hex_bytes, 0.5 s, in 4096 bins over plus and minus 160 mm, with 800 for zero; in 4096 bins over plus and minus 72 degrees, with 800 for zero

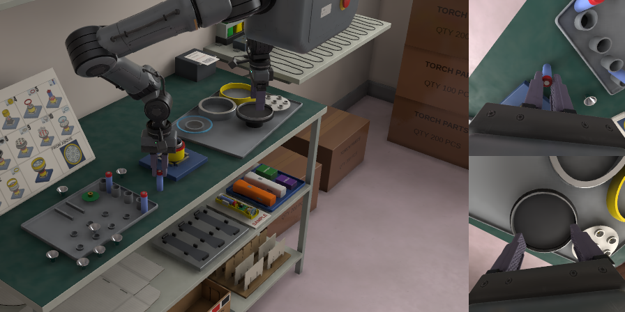R 120 1036 2036, 1 100 -1, -16 1 99, 78. L -169 1059 1622, 0 100 0, -100 0 0, 18. Base. Camera 1125, 2 53 85, 100 -4 0

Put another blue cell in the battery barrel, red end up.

8008008008008008002B57AB7F2673800800800DBE800800800
